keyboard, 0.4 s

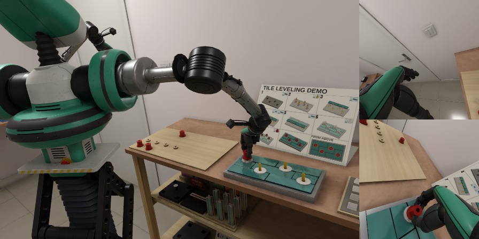R 214 492 903, -4 100 2, -3 -3 100, 19, tips 15 29 124, 24 65 126, 6 61 125, -10 43 56, -22 42 51. L -381 117 1342, 0 100 0, -18 0 -98, 96, tips 15 12 123, 21 -106 124, 4 -106 125, -13 -107 122, -28 -104 102. Base. Camera 1412, -4 33 94, 99 13 0

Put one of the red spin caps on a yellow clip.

R> r2 q1 z6 thumb -1 -9 1 index 1 7 1 middle 0 6 1
